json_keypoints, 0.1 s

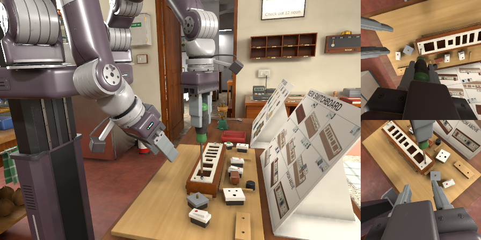R 374 -186 163, 32 52 -79, 85 -53 -1, 50. L 449 -106 220, -1 1 -100, 40 92 1, 30. Base. Camera 551 -662 363, -26 93 -24, 96 26 -3
{"right": {"points": [335.4, -248.4, 257.8, 344.0, -166.9, 163.3, 403.5, -204.5, 162.5]}, "left": {"points": [449.9, -107.3, 339.8, 459.1, -83.3, 220.0, 439.1, -128.9, 219.7]}, "base": [0.0, 0.0, 0.000]}

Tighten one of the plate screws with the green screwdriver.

{"left": {"points": [449.7, -107.1, 343.8, 455.4, -86.8, 223.9, 442.0, -124.7, 223.6]}, "base": [-0.1, 0.1, 0.000]}
